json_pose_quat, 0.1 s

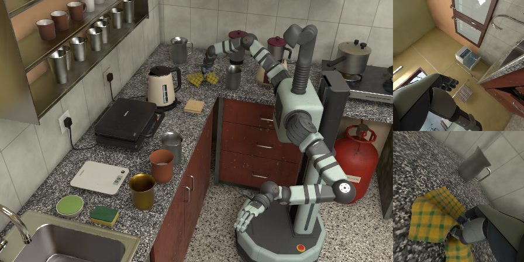R 460 -640 43, -1 5 -100, 20 -98 -5, 0, tips 13 37 103, 18 47 105, 4 45 105, -11 41 103. L 356 617 118, 44 62 -65, -37 -53 -76, 81, tips 13 10 103, 18 -89 104, 3 -90 105, -11 -90 102. Camera 528 1511 1220, -1 -80 -60, -100 0 1
{"right": {"position": [0.460, -0.640, 0.043], "rotation": [0.024, -0.995, -0.100, 0.003], "gripper": 0.000, "thumb": [0.013, 0.037, 0.103], "index": [0.018, 0.047, 0.105], "middle": [0.004, 0.045, 0.105], "ring": [-0.011, 0.041, 0.103]}, "left": {"position": [0.356, 0.617, 0.118], "rotation": [0.400, -0.865, 0.275, -0.127], "gripper": 0.081, "thumb": [0.013, 0.010, 0.103], "index": [0.018, -0.089, 0.104], "middle": [0.003, -0.090, 0.105], "ring": [-0.011, -0.090, 0.102]}}

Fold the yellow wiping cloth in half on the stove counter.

{"right": {"position": [0.464, -0.659, 0.048], "rotation": [0.039, -0.994, -0.104, 0.005], "thumb": [0.013, 0.043, 0.101], "index": [0.017, 0.040, 0.102], "middle": [0.004, 0.044, 0.104], "ring": [-0.011, 0.042, 0.103]}, "left": {"position": [0.357, 0.617, 0.118]}}
